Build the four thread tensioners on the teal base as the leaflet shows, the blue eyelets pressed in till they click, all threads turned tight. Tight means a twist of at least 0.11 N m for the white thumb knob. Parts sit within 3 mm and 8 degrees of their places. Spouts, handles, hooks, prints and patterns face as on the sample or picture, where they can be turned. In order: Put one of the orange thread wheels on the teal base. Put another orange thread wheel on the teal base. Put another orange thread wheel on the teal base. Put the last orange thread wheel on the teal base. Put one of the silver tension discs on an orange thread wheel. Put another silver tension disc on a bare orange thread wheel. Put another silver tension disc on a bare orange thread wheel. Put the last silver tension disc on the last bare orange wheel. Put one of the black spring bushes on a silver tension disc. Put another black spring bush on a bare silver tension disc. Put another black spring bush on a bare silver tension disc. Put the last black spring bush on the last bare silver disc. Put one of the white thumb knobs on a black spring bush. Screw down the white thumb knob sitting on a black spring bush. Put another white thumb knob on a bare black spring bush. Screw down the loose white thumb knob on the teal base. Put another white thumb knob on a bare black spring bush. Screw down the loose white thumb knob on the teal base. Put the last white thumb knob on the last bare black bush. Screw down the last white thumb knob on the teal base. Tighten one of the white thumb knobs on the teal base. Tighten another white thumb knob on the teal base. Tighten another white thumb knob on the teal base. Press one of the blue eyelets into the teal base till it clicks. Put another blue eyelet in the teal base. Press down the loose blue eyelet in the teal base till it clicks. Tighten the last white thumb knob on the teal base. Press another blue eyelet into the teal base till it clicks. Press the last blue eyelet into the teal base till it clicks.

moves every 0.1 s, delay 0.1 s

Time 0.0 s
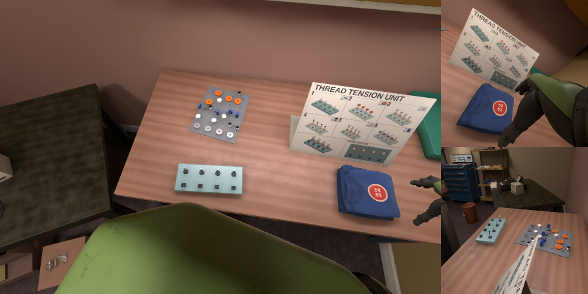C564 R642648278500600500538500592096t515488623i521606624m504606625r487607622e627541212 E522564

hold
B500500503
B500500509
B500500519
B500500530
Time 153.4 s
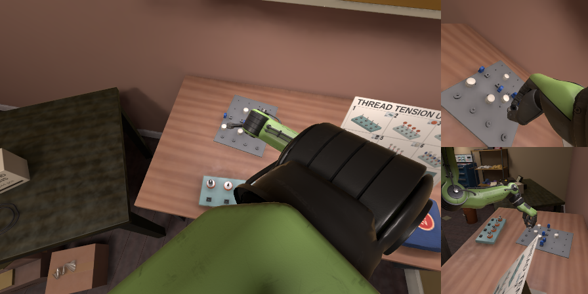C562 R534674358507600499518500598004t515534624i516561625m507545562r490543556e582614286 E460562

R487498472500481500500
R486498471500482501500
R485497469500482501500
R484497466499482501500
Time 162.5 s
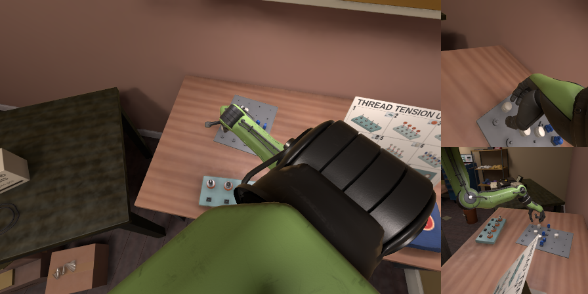C562 R507681372500600500497500600034t515522624i524571625m506571625r490541566e557626290 E460562

R501505504
hold
hold
R500499500500500500500
hold
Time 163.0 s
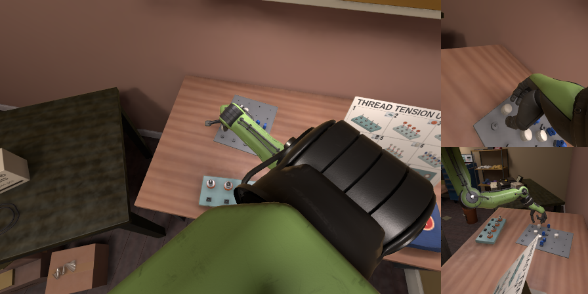C562 R507683374500600500497500600034t515522624i524571625m506571625r490541566e555626292 E460562

R499503503
R498509508500499500500
R498512508
R499512504500498500500
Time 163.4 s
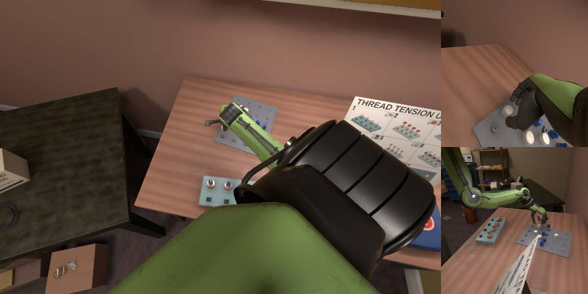C562 R507686376500600500496500600034t515522624i524571625m506571625r490541566e552626293 E460562

R500511501
R500509500500498500500
R500506500
R500504500
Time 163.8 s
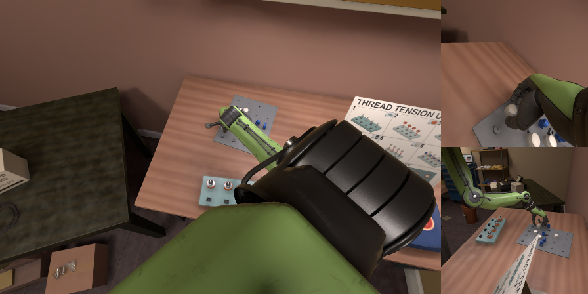C562 R507690377500600500493500600034t515522624i524571625m506571625r490541566e551627293 E460562

R500503500
hold
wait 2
Rt500505500i500496500m500496500
hold
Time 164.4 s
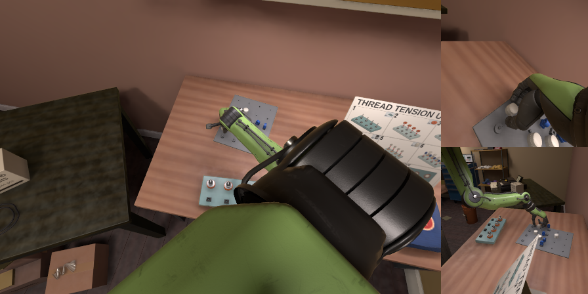C562 R507691377500600500493500600034t515522624i524571625m506571625r490541566e551627293 E460562

R500499500t500505500i500496500m500496500
Rt500504500i500496500m500496500
Rt500504500i500496500m500496500
Rt500504500i500496500m500496500
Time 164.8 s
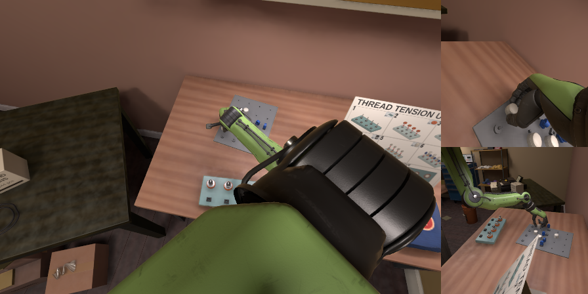C562 R507690377500600500493500600023t515528624i524566625m506566625r490541566e551627293 E460562

Rt500499500i500495500m500496500
Rt500502499i500499500m500499500
Rt501507498i500499499m500499499r500500499
Rt501513497i499498499m500498499r500500497
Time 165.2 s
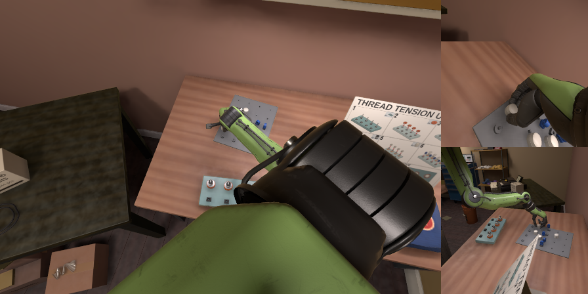C562 R507690377500600500493500600020t515528624i524563626m506563625r490541566e551627293 E460562

Rt501513497i499496499m500496498
Rt501511497i499494498m500495498r500500497
Ri499493498m500494498r500500497
hold
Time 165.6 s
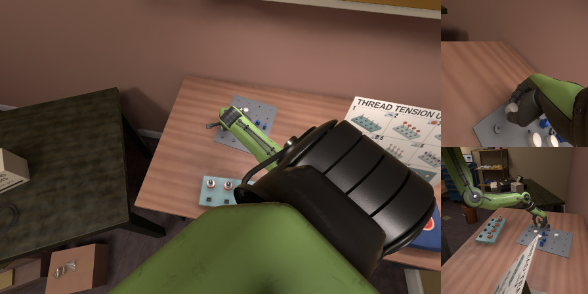C562 R507690377500600500493500600017t515531624i524564625m506563625r490541562e551627293 E460562

Rr500501497
hold
R500497500
R500490500500501500500r500501497
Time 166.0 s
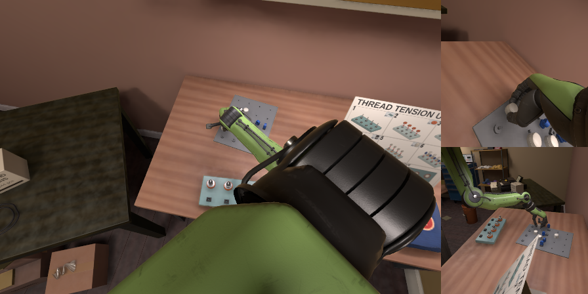C562 R507690377500600500493500600017t515531624i524564625m506563625r490542559e551627293 E460562

R500481494500502500500
R501473483500502500500
R502473470500499500500
R502481458500495500500
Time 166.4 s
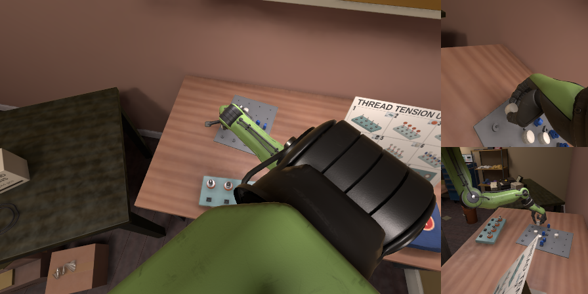C562 R507683373500600500496500600017t515531624i524564625m506563625r490543556e555626291 E460562

R501489451500491500500
R501491449500489500500
R501492449500488500500
R501492449499488500500
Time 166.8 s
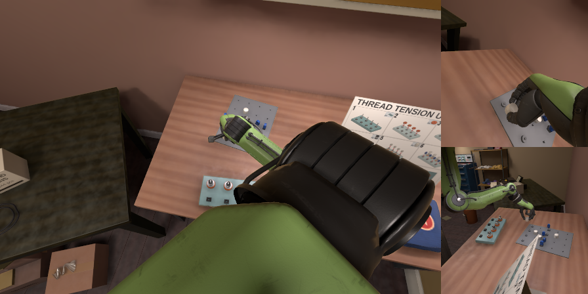C562 R508675351500600501482499598017t515531624i524564625m506563625r490543556e569624275 E460562

R501492448499487500500
R501492449500486500500
R501492449500486500500
R501492448499486500500
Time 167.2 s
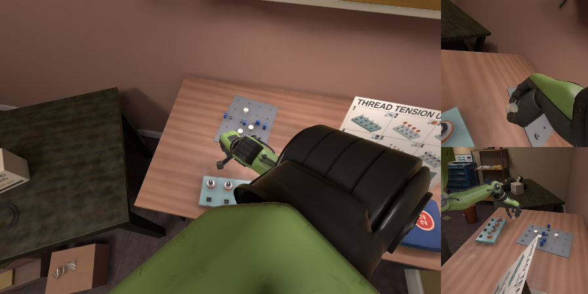C562 R509672332500600500465500594017t515531624i524564625m506563625r490543556e577621264 E460562

R501493451499487500500
R501496458500489500500
R500500469500492500500
R500504481500495500500
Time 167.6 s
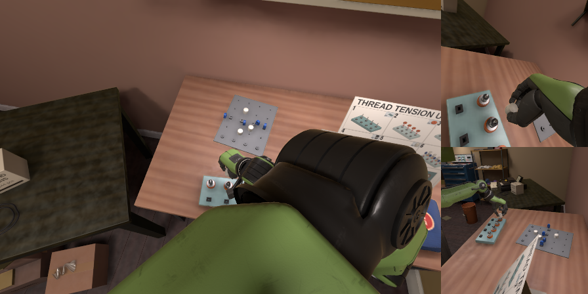C562 R510669311500600500446500584017t515531624i524564625m506563625r490543556e582614245 E460562

R500505490
R500503495
hold
hold
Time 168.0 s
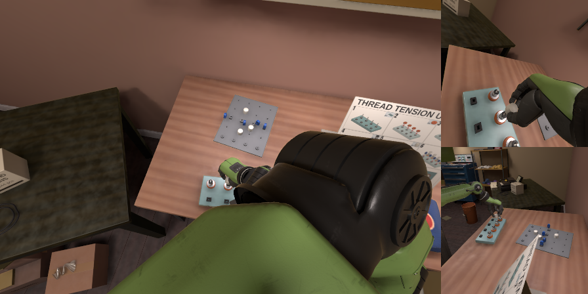C562 R510670307500600500443500582017t515531624i524564625m506563625r490543556e581614242 E460562

hold
R500504500500500500500
R500508500
R500508500
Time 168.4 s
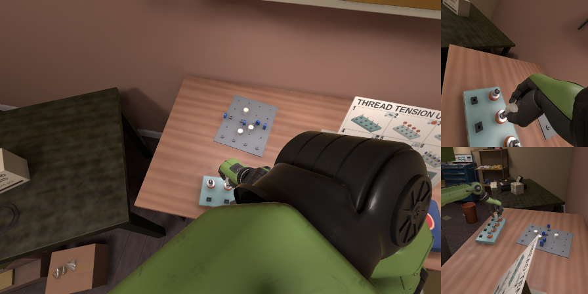C562 R510672307500600500443500582017t515531624i524564625m506563625r490543556e581614241 E460562

R500507500
R500506500
R500505500
R500504500
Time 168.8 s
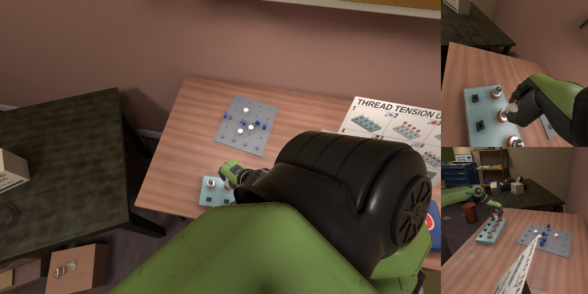C562 R510675307500600500443500582017t515531624i524564625m506563625r490543556e580614241 E460562

R500503500
hold
hold
hold
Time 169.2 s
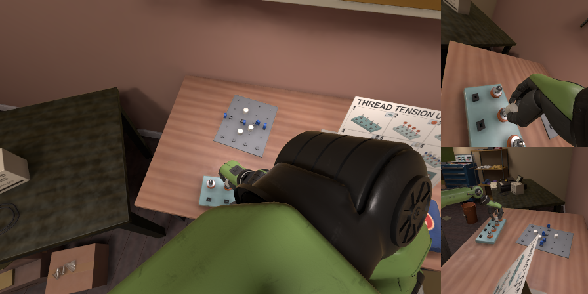C562 R510675307500600500443500582017t515531624i524564625m506563625r490543556e580615241 E460562

R500502500
R500503500
R499503500
R500503500
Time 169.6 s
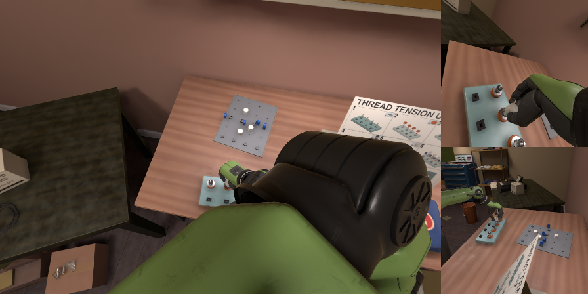C562 R510676307500600500443500582017t515531624i524563625m506563625r490543556e580615241 E460562

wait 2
Rt500508498i500496499m500497499
Rt500503500i500499500m500499500
Rt500499500i500501500m500501500
Rt500498500i500502500m500502500
Rt500497500i500504500m500504500
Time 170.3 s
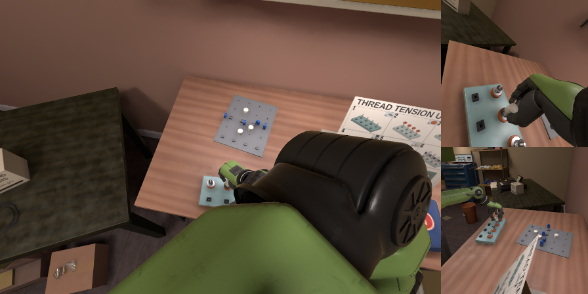C562 R510676307500600500443500582020t515529624i524564625m506563625r490543556e580615241 E460562

hold
hold
Rt500499500m500502500r500499504
Rt500499500r500499505
R499500500r500499505
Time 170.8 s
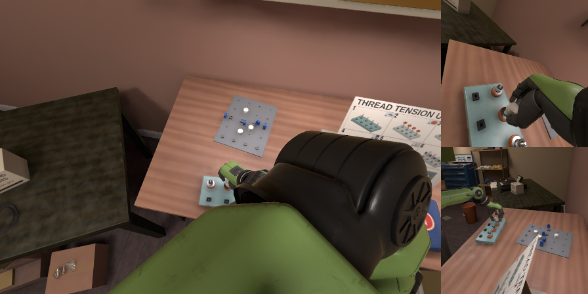C562 R510677307500600500443500582026t515526624i524568625m506567625r490542558e579615241 E460562

R498500500r500499505
R495501497500499500500r500499505
R493501493500498500500
R495501489500498500500
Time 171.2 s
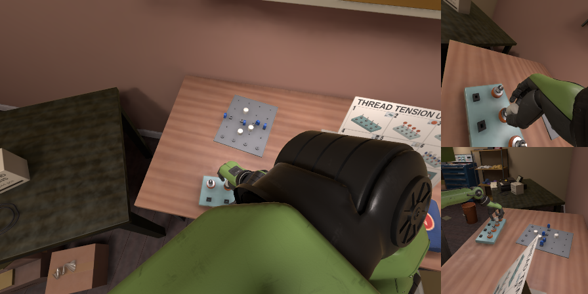C562 R508677306500600500443500582027t515526624i524568625m506568625r490540565e577616238 E460562

R500500488500498500500
R514500501500500500500
R525500515500504500500
R516501522499505500500m499494499
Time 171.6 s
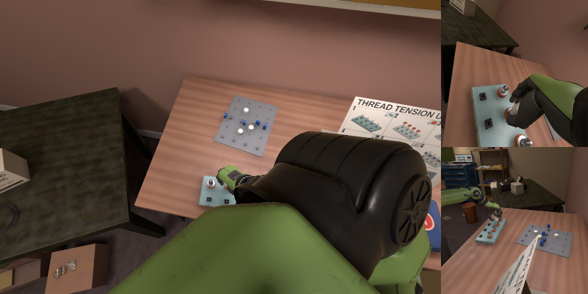C562 R510677305500600501441499581030t515526624i524568625m507573626r490540566e580614238 E460562

R498502520500505500500
R478500504500500500500i499497500m500499500
R470499485500495499500
R483498477500495500500m500501500
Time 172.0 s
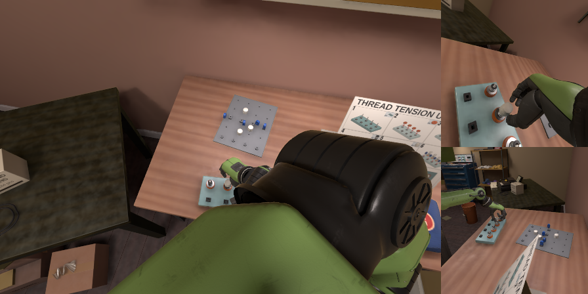C562 R508677308500600499444501583031t510521625i524568625m506568625r490540566e574618239 E460562

R504499481501497500500t505505499i500501500
R523501498500500500500
R530501516500504501500
R517501523499505500500t499500500m499495499
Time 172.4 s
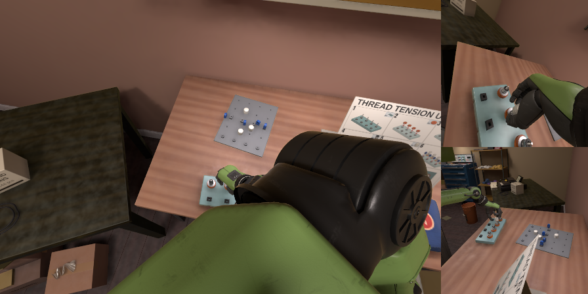C562 R510677305500600501441500581030t515526624i524568626m507573626r490540566e579614238 E460562

R497501520499505499500i499495499
R477499503500500500500m500499500
R470499485501495500500
R484498478501495500500t504501500
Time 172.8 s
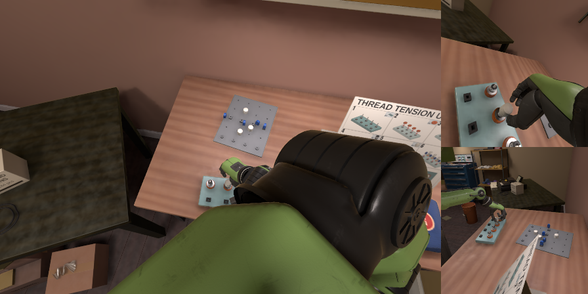C562 R508677308500600500444500583032t510521624i524568625m506568625r490540566e575618239 E460562

R505499481500497500500t506505500
R523501498500501500500t502502500
R529501516500504500500t500501500
R517502522499505500500t499500500
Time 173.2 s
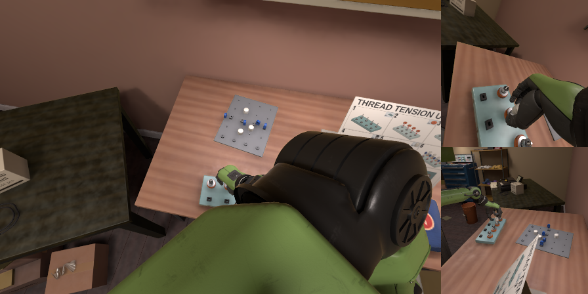C562 R511677306500600501442499582031t516525624i524570626m507573626r490540566e583613242 E460562

R498501519500505500500
R478499503500500500500
R470499485500495499500
R483499478500495500500
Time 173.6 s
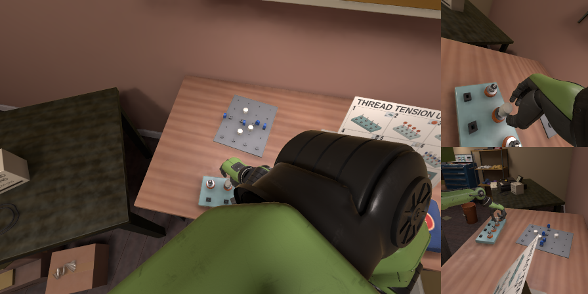C562 R509677310500600500445500584029t512524624i524568625m506568625r490540566e579616243 E460562

R504499481501497500500t504505500
R524500498500500500500t501502500
R530501516500504501500
R517502522499505500500
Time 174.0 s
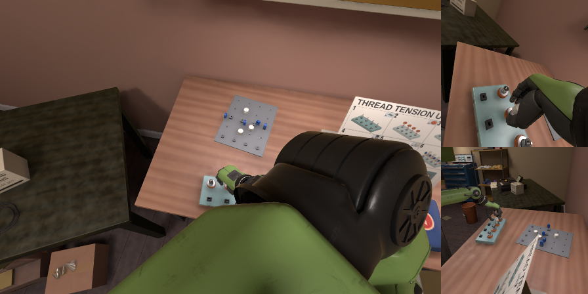C562 R511677306500600501442499581031t515526624i525570626m507573627r490540566e584612242 E460562

R497501519499505499500m500497499
R477499503500500500500m500499500
R470499485500495500500t500499500
R484499478501495500500t503501500
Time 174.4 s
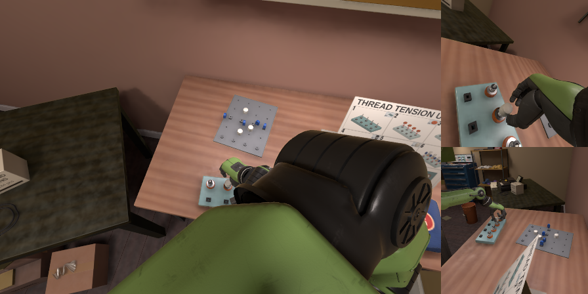C562 R509677309500600500445500584029t512524624i524568625m506568625r490540566e578616243 E460562

R505499482501497500500t504505500m500501500
R523500498500501500500t501502500
R529501515500504500500
R517502522499505500500m499494498
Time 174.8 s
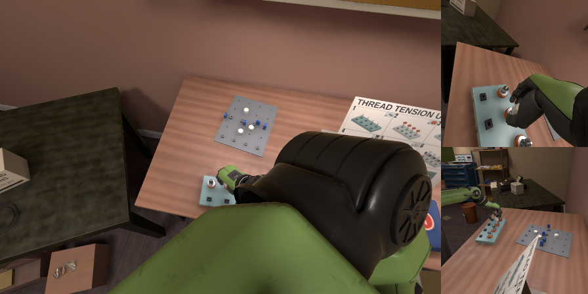C562 R511677305500600500442499582031t515526625i525570626m507573627r490540566e583612242 E460562

R498502519499505500500
R477499503500500500500t500499500m500499500
R469499485500495499500
R484498478501495500500t503501500
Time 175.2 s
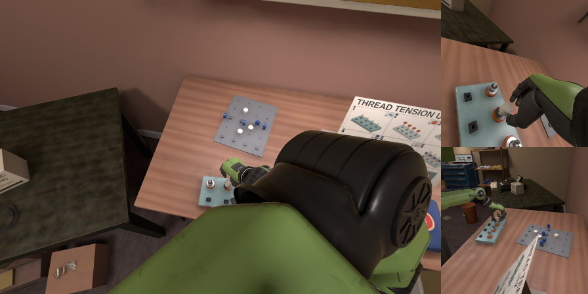C562 R508677308500600499444501583032t511522625i524568625m506568625r490540566e574618239 E460562

R505499482501497500500t504505499
R524501498500500500500t501502500
R530501515500504500500
R517502522499505500500
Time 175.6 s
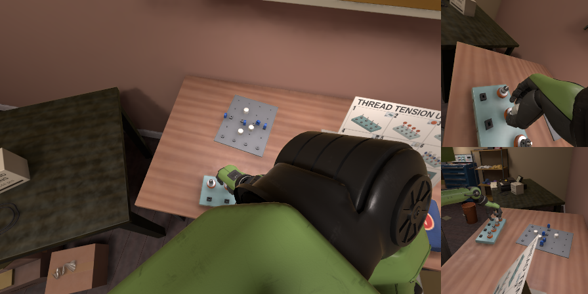C562 R510677305500600501441499581030t516526624i524568625m507574627r490540566e580614238 E460562

R497501519499505500500m500497499
R477499503500500500500
R470499485500495499500
R485499479500495500500
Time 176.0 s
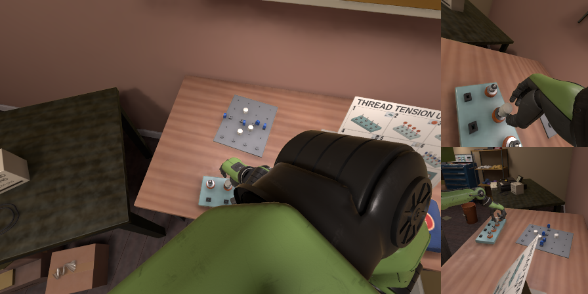C562 R508677308500600500444501583031t511522625i524568625m506568625r490540566e574618239 E460562

R507499484m500501500
R522500498500500501500
R525501512500503500500
R513502519499504500500m499494499
